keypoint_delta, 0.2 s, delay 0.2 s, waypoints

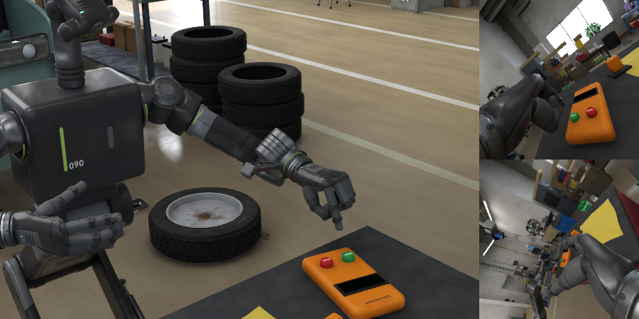R -258 491 999, 78 -17 61, 63 20 -75, 96, tips 15 -12 123, 21 106 124, 4 106 125, -13 107 122, -28 104 102. L 169 617 1128, 37 79 -49, -48 61 63, 0, tips 21 -44 80, 17 -47 124, 6 -44 74, -10 -40 66, -22 -38 59. Camera 719, -1 39 92, 100 4 0

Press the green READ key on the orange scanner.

R500500500500500500500500500 L515536492499500499499500499t500499500i500500501m500500500r500500500l500500500
